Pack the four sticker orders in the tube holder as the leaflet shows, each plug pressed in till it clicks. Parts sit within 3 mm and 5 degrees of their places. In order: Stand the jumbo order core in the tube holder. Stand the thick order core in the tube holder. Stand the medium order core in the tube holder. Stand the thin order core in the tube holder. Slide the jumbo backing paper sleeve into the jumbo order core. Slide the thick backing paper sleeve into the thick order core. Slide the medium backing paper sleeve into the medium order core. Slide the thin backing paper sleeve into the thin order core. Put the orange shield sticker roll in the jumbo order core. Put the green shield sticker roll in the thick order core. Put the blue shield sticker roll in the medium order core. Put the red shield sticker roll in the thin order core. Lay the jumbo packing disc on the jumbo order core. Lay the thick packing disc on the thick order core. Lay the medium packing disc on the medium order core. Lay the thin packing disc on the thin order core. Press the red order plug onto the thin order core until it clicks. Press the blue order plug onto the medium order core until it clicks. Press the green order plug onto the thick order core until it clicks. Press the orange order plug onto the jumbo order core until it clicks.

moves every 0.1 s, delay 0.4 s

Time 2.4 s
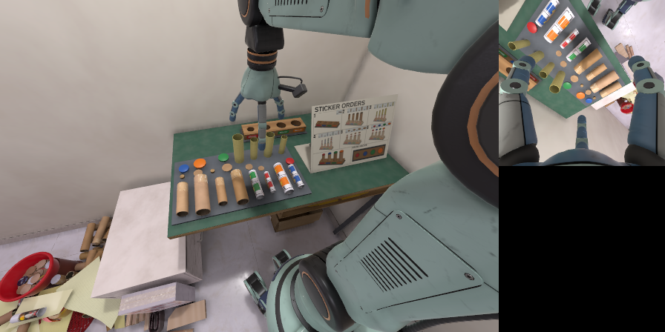C551 R503571345500600500416500445142t500418647i571541647m429541647e535505264

hold
R500497500
R500489500e500491500
R500481501e500481500
R499475502e500475500
R499475502500500500500e501476500
R500476500e501477499
R500482499e501477500
R500490499e500478501
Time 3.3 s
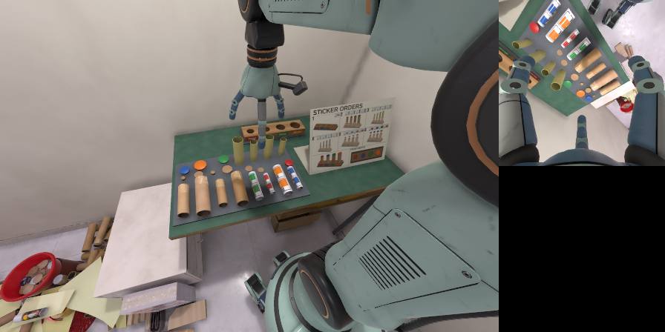C551 R503569346500600500416500445142t500418647i571541647m429541647e535505265

R500499500
hold
hold
hold
R500498500500500500500
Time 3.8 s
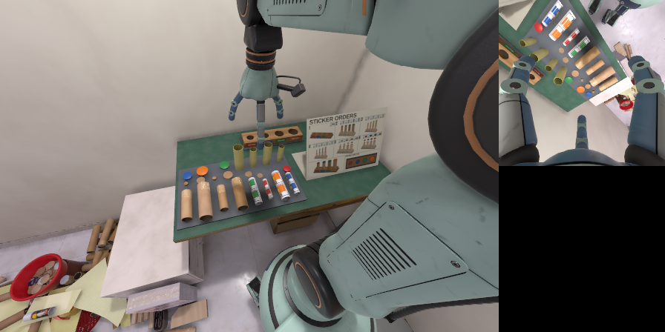C551 R502572346500600500417500445142t500418647i571541647m429541647e535505265

B500499499
B501495494
B501489486
B501483478
B501477472
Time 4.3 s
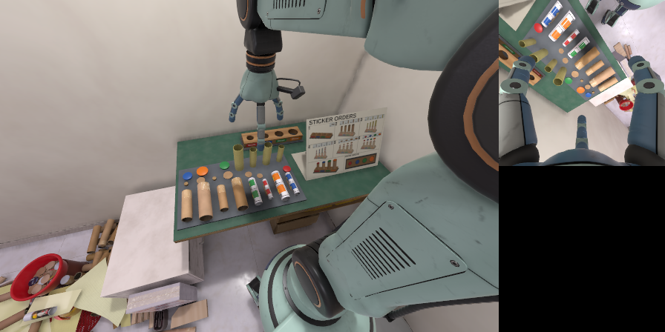C551 R502572346500600500417500445142t500418647i571541647m429541647e535505265

B501472466
B501468461
B501466458
B502466456
B502466456
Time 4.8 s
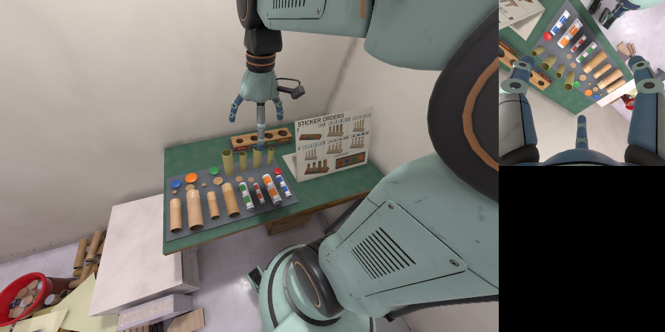C551 R502572346500600500416500445142t500418647i571541647m429541647e535505265

B501467458
B501470462
B501473467
B501478473
B501484480
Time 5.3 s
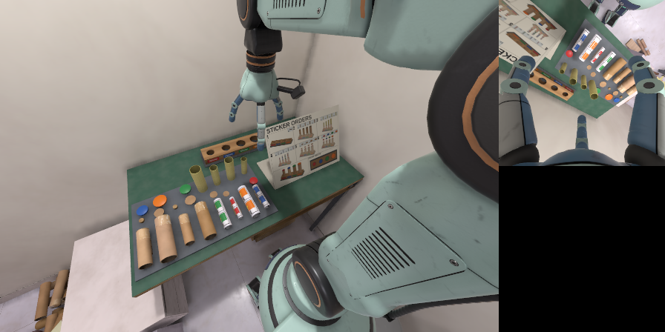C551 R502572346500600500416500445142t500418647i571541647m429541647e535505265

B501491487
hold
hold
hold
hold
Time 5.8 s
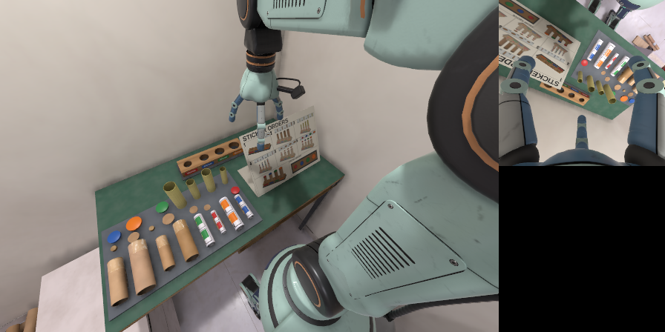C551 R502572346500600499417500445142t500418647i571541647m429541647e534505265

hold
R490504491t500507500i494497500m506497500
R479508481t500512500i490494500m510494500
R469516472t500511500i490494500m510494500
R464523466t500509499i491495499m509495499
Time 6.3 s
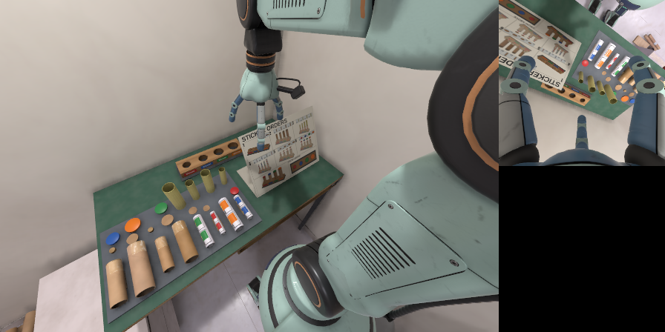C551 R502572346500600500417500445142t500418647i571541647m429541647e534505265

R461528464t500506500i491495500m509495500
R461529464t500505500i490495500m510495500
R460530464t500505500i490494500m510494500
R460531464t500507500i490494500m510494500
R461531464t500508500i490494500m510494500
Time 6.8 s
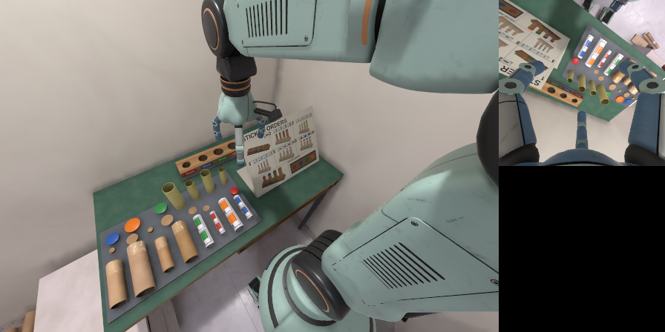C551 R488580333501600500417501445118t500432647i558533647m442533647e538505263

R461531464t500508500i490494500m510494500
R461531465t500508500i490494500m510494500
R461531465t500508500i490494500m510494500
R461531465t500509500i496497500m504497500
R461532465t500511500i496498500m504498500
